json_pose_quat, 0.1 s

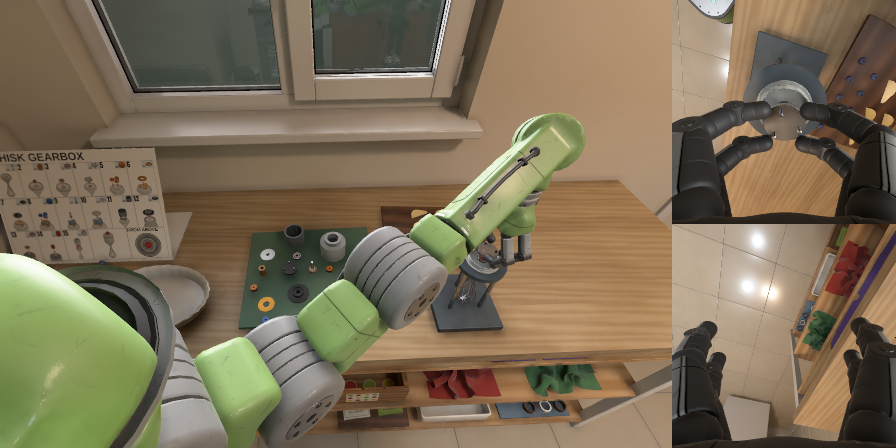R 474 -426 185, 0 0 -100, 64 77 0, 126, tips 18 -74 147, 18 74 147, -18 74 147, -18 -74 147. L 614 -41 202, 0 0 -100, 70 72 0, 24, tips 19 21 131, 18 -19 131, -18 -18 131, -18 19 131. Base. Head 28 46. Camera 106 36 708, 61 33 -72, 47 -88 0
{"right": {"position": [0.474, -0.426, 0.185], "rotation": [0.000, 0.341, 0.940, 0.000], "gripper": 0.126, "thumb": [0.018, -0.074, 0.147], "index": [0.018, 0.074, 0.147], "middle": [-0.018, 0.074, 0.147], "ring": [-0.018, -0.074, 0.147]}, "left": {"position": [0.614, -0.041, 0.202], "rotation": [0.001, 0.377, 0.926, 0.001], "gripper": 0.024, "thumb": [0.019, 0.021, 0.131], "index": [0.018, -0.019, 0.131], "middle": [-0.018, -0.018, 0.131], "ring": [-0.018, 0.019, 0.131]}, "base": [0.000, 0.000, 0.000], "head": [0.489, 0.799]}

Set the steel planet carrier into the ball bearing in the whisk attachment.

{"right": {"position": [0.473, -0.426, 0.185]}, "left": {"position": [0.614, -0.041, 0.195], "gripper": 0.009, "thumb": [0.018, 0.016, 0.129], "index": [0.017, -0.010, 0.126], "middle": [-0.019, -0.010, 0.127], "ring": [-0.019, 0.010, 0.126]}}
